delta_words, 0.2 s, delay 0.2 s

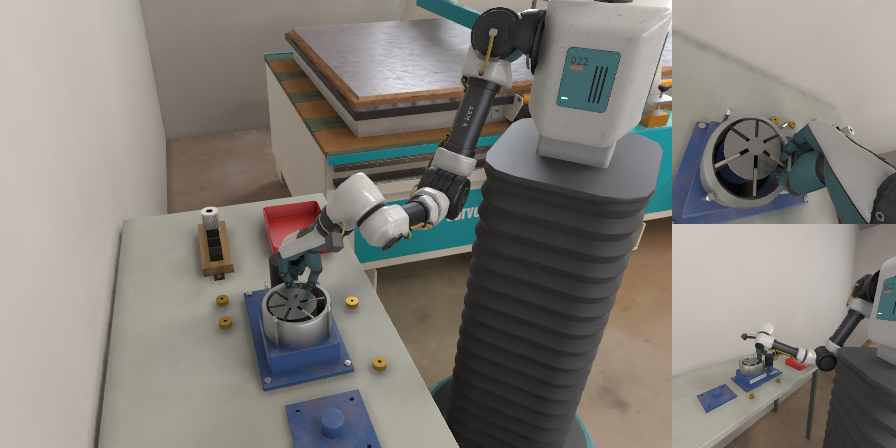R -71 638 797, 0 100 0, -98 0 21, 2, tips 15 34 124, 16 60 125, 6 43 73, -10 40 64, -21 39 58. Base. Camera 754, 0 53 85, 100 1 0

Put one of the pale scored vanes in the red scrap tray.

R left 1 down 2 tipaway 0 close 2t501505498i501496499m500500497r500500497l501500498 B500500500
